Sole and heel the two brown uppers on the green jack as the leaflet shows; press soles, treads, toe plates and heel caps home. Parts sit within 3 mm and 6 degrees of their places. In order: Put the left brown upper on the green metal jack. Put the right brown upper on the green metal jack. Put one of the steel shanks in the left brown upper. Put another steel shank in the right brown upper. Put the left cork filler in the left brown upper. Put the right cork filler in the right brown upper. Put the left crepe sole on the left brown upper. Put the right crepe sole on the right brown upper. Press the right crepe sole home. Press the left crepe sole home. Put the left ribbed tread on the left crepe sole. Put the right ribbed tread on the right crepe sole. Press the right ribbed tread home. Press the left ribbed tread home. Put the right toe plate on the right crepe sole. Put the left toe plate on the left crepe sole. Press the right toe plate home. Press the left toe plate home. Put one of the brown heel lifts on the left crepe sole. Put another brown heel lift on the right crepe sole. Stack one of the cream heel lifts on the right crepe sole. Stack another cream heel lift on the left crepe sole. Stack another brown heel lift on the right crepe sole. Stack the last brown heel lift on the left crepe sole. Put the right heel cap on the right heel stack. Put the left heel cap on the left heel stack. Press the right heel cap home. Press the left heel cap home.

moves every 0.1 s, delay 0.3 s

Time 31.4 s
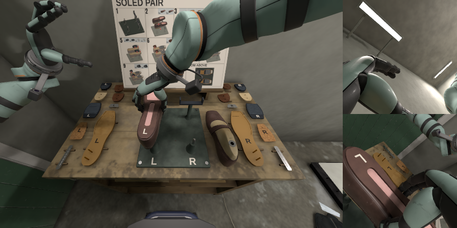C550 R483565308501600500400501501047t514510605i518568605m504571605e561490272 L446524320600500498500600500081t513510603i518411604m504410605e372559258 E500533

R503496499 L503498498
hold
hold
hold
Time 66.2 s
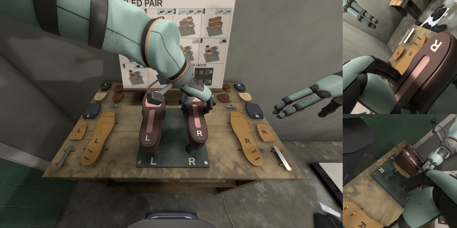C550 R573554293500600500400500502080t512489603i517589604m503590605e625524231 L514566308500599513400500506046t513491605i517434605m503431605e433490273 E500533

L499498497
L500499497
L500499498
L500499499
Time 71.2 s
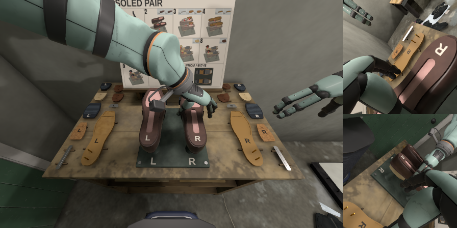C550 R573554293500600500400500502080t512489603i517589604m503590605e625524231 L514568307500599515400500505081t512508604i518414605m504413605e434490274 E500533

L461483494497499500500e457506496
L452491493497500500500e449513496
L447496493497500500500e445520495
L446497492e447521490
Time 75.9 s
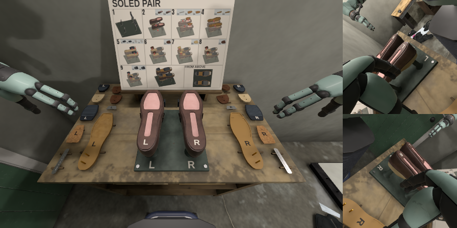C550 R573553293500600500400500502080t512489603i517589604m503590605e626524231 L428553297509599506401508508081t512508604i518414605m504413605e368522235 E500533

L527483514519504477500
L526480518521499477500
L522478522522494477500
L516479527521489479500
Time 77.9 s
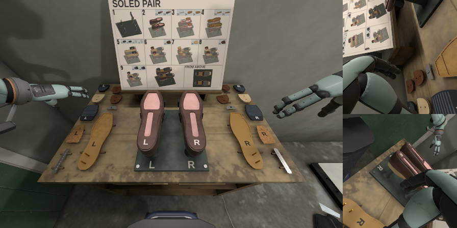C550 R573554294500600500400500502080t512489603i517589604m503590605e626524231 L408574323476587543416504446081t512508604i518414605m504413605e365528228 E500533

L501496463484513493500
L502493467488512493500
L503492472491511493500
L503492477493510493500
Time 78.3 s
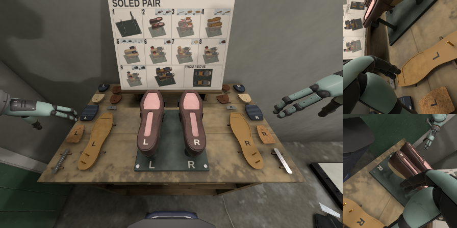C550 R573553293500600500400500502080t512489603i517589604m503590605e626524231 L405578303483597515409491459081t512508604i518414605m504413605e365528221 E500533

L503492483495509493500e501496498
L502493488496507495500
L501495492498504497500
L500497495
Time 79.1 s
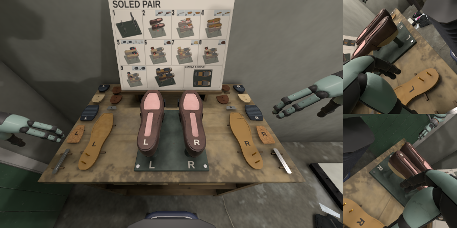C550 R573554294500600500400500502080t512489603i517589604m503590605e626524231 L407574287500600501401500483081t512508604i518414605m504413605e365527216 E500533

R498498499501499502500
R494496499503497505500
R489494500505495508500
R486491500506494511500
R482488501508493515500
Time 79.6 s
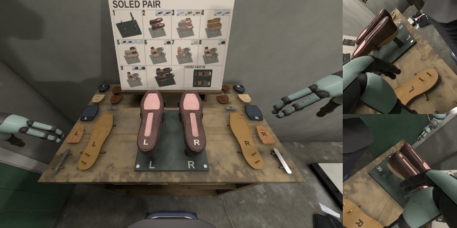C550 R572553294498600501400498500080t512489603i517589604m503590605e626524231 L407574287500600500401500483081t512508604i518414605m504413605e365528216 E500533

R480485502510493518500
R478481503512493521500
R477476505515495523500
R478471508516499525500
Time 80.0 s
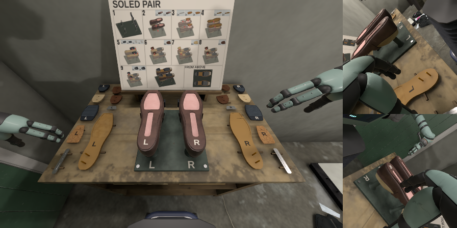C550 R565549295479597511403480490080t512489603i517589604m503590605e626524231 L407574287500600500401500483081t512508604i518414605m504413605e365528216 E500533

R481467511517502526500
R486465515517507527500
R492463520516512527500
R500464525515517525500
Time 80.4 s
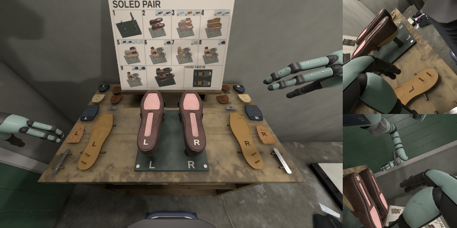C550 R554538299447579529416452477080t512489603i517589604m503590605e626525229 L407574287500600500401500483081t512508604i518414605m504413605e365528216 E500533

R508469529512522522500
R516476532508526518500
R523485533503529514500
R529496532499530509500
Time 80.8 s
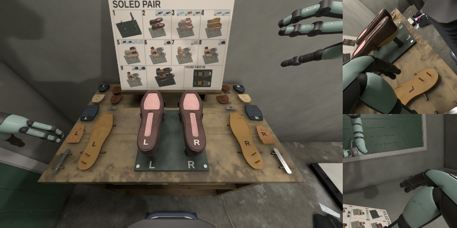C550 R551522310432546557434428478080t512489603i517589604m503590605e626525227 L407574287500600500401500483081t512508604i518414605m504413605e365528216 E500533

R531509528494529503500
R530520521489527497500e500500493
R528531512484523492500e499498492
R525541503479518489500e499499492
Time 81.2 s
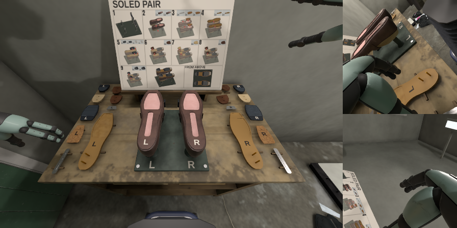C550 R562517325455534583443418502080t512489603i517589604m503590605e627526224 L407574287500600500401500483081t512508604i518414605m504413605e365528216 E500533

R525549495475514486500e500500493
R525557485470507483500e500501494
R526559476467502482500e500501496
R521555467467495484500e500502497
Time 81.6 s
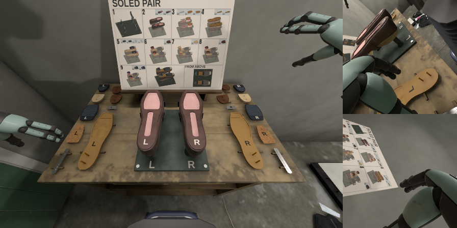C550 R575534330488559579440432542080t512489603i517589604m503590605e627525220 L407573287500600500401500483081t512508604i518414605m504413605e366527215 E500533

R515546461469489487500e500501499
R510536458472485490500e501502499
R505526458476482494500
R502518459480481497500
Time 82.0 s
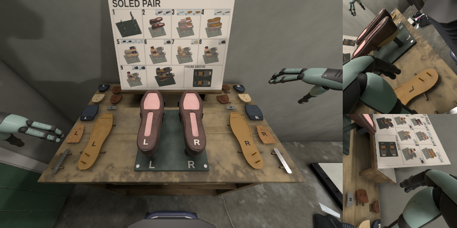C550 R585560317506590544426474563080t512489603i517589604m503590605e626526217 L407573287500600500401500483081t512508604i518414605m504413605e365527215 E500533

R500512463483481499500
R500506468487482501500
R500503474490484502500
R500501479492487503500
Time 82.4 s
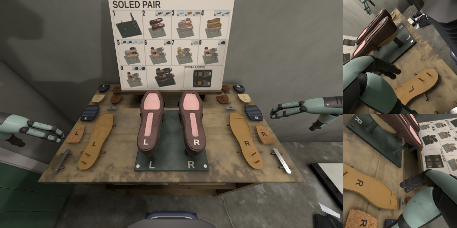C550 R587572299506599514410499544080t512489603i517589604m503590605e627527215 L407574287500600500401500483081t512508604i518414605m504413605e365528216 E500533

R499500485495490502500
R499499490497494502500
R500498495498497501500
hold
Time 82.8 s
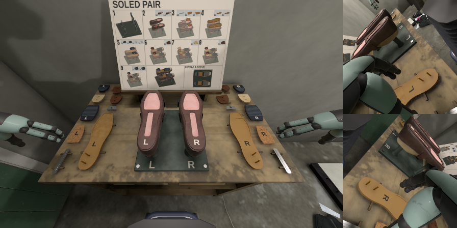C550 R587574288501600502403501522080t512489603i517589604m503590605e627527214 L407574287500600500401500483081t512508604i518414605m504413605e365528216 E500533

hold
hold
hold
hold
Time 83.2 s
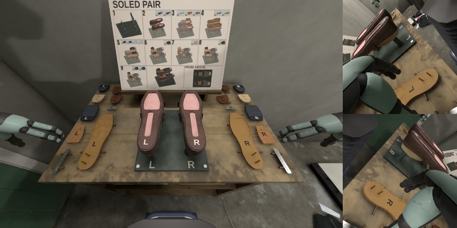C550 R587574286500600500402500518080t512489603i517589604m503590605e627527214 L407574287500600500401500483081t512508604i518414605m504413605e365528216 E500533

R501499499
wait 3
Rm500499500
Ri499500500m500487500
Ri497500500m501460488
Ri496500500m501453471
Rm502462460
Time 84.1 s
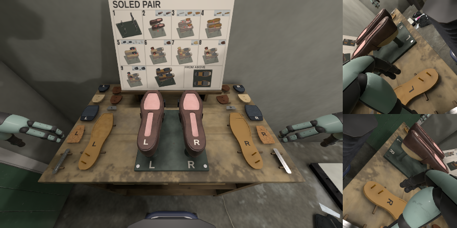C550 R587574286500600500402500518080t512489603i517589604m503590605e627527214 L407574287500600500401500483081t512508604i518414605m504413605e365528216 E500533

Ri498500500m501483468
hold
hold
Rm500499498
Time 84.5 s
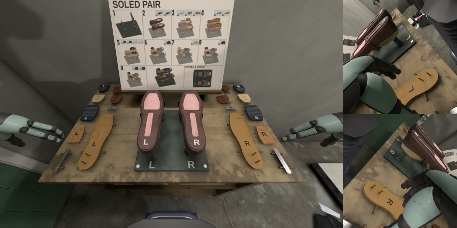C550 R587574286500600500402500518063t512489603i514589604m504542580e627527214 L407574287500600500401500483081t512508604i518414605m504413605e365528216 E500533

Lm500501500
Li498499500m500514499
Lt501501500i497498500m500536488
Lt500502499i495498499m501546468
Lm502534462
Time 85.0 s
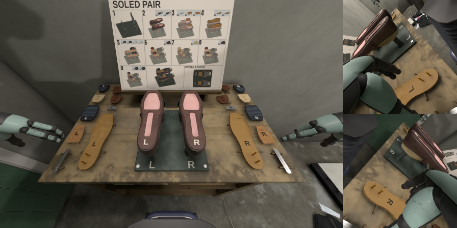C550 R587574286500600500402500518061t512489603i513589604m505537563e627527214 L407574287500600500401500483081t512508604i518414605m504413605e365528216 E500533

Lm501517472
Lt500501500
Lm500502494
Lm500500495
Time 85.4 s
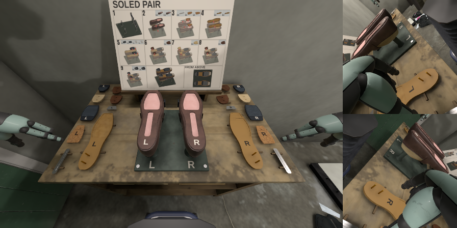C550 R587574286500600500402500518060t512489603i513589604m505536563e627527214 L407574287500600500401500483062t513510603i514412604m504459578e365528216 E500533

Rt500503501 Lt500498501i500501500
R502504498500498500500t500509500i499494501 L498504498500502500500t500491500i500506501
R506512497500496500500t500513496i499489498 L495512497500504500500t500488497i500511495
R509520496500493500500t500514490i500489495e501504505 L491521496500507500500t500488494i500511491
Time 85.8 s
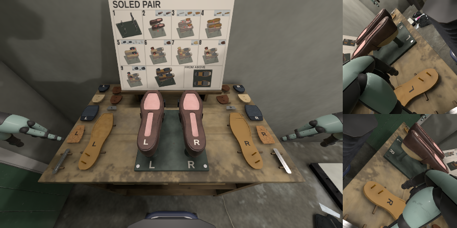C550 R587574286500600500402500518060t512489603i513589604m505536563e627527214 L407574287500600500401500483060t512511603i513412604m505463564e365528216 E500533

R512528495500490500500t500512487i500488488e502505507 L487529494500509500500i500508488
R511528496500490500500t501510490i501490488 L487528495500509500500t501497495i500508489
R508521497500493500500t501511494i501490492 L491521496500507500500t497503492i501510494
R504513497500496499500t501510498i501490497 L495513497500504501500i501510497
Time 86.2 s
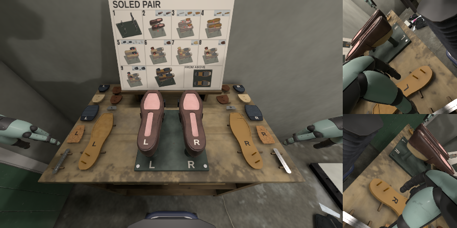C550 R589579285500600500401500512042t512502601i512578603m505536563e627528215 L405579286500600500401500489043t512499602i513425603m505463562e365528216 E500533

Rt500506499 L498504498500502501500t499501488i501509499
Ri500495500 Lt500494492
Ri500496500 Lt500490495i500504500
L500499499t500490497
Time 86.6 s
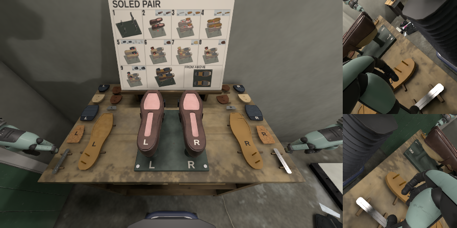C550 R593589284500600500400500501023t514515591i514565592m505536563e627528217 L401590285500600500400500500031t514493599i514436592m505463562e365528218 E500533

Rt500501500 Lt500492499
Ri500498499 Lt500497499
Rt501506498i501492497m500500498
Rt501502500i500499500m500501500 Lt501498500
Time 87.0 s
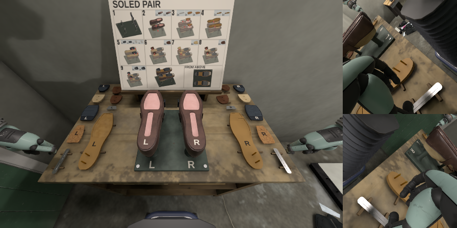C550 R593589284500600500400500500017t513518590i514559592m505536563e627528217 L400590285500600500400500500020t513485591i514442592m505463562e365528219 E500533

R501503499t501505499i501496499m500500499 Lt501499499i501503498
R501509499t500499501i499504501m500500501 Lt500501500i500500499
R500514499501499501500 L500504499t500499500
R500518499 L500512499
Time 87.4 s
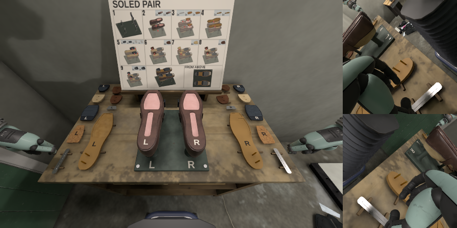C550 R593589284500600500400500500011t514522590i515554590m505536561e627528217 L400590285500600500400500500016t513481590i514442592m505463562e365528219 E500533

R500517499 L500518499
R500514499 L500521499i500500501
R500512499 L500519499
R500512498 L500516499
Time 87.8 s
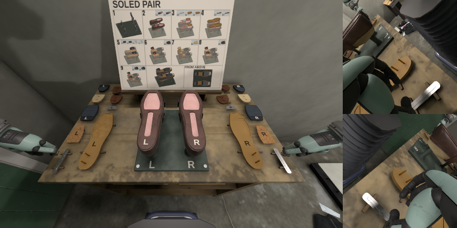C550 R593596284499600500400499500013t514521590i514558591m505536562e627528219 L400593285500600500400500500015t514480591i514442591m505463562e365528220 E500533

R500511498 L500514499
R500509499 L500513499
R500506500 L500508499
hold
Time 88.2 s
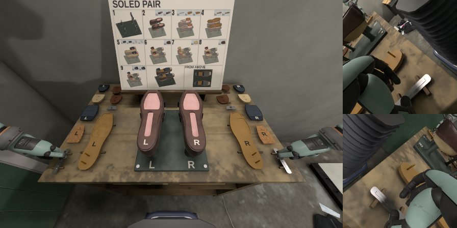C550 R593602284499600500400499500014t514521590i514558591m505536562e627529221 L400602285500600500400500501014t514479591i514442592m505463562e365528223 E500533

L500499499
hold
Rt500501500i500499500 Lt500499500i500502500
Rt501505500i501495500 Lt501495500i501505500
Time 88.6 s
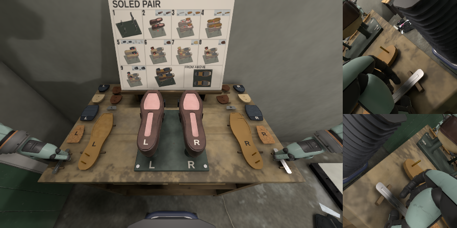C550 R593606284500600500400500500014t514521590i514558591m505536562e628529223 L400606285500600500400500500014t514479591i514442592m505463562e365529224 E500533

Li501505500
Li501505500
Ri500495500 Li500505500
Rt500501500 Lt500498500i500505500
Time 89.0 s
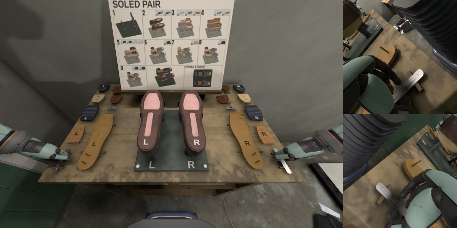C550 R593606284500600500400500500010t514523591i515556591m505536562e628529223 L400606285500600500400500500011t514477591i515445592m505463562e365529224 E500533

Rt500501500i500496500 Li500506500
Rt500502500i501495500 Lt500498500i501506500
Rt500503500 Lt500501500i500501499
Rt500501500 Lt500498498i500502497m500500499
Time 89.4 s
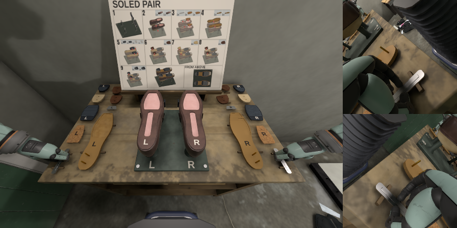C550 R593606284500600500400500500005t515526591i515551591m505536562e628529223 L400606285500600500400500500005t515474591i515450592m505463562e365529224 E500533

Rt500501499i500498499 Lt500497498i500503497m500500497
R500499499t500503498i500497498m500500497 Lt501495498i501504498
Lm500500497
Rt501505498i501496498 Lm500500497
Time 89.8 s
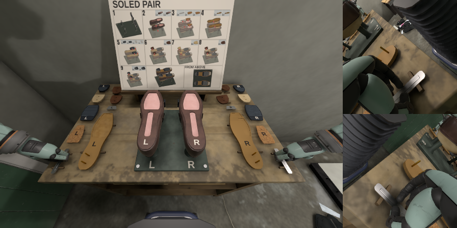C550 R593605284500600500400500500003t515526591i516549592m505536562e628529223 L400606285500600500400500500004t515474591i515452591m505463562e365529225 E500533

Rm500500497 Lt500496498
Lm500500497
Rm500500497
hold
